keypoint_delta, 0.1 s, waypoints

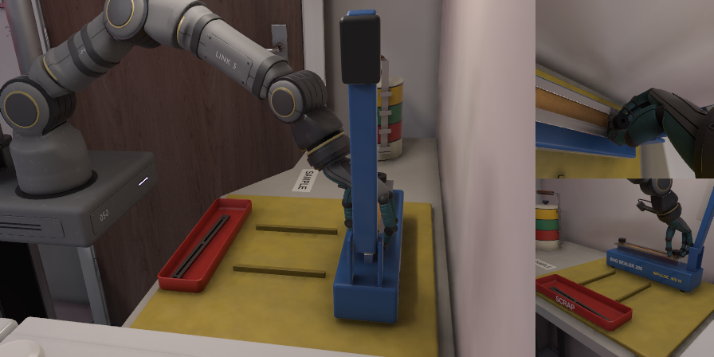R 114 380 681, -2 100 1, 78 2 -63, 28, tips 14 18 105, 17 60 105, 3 59 106. Base. Camera 491, -3 39 92, 100 7 0

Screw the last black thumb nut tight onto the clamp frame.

R501496501487501471518500525t499502500i500499500m500500500 B500500501
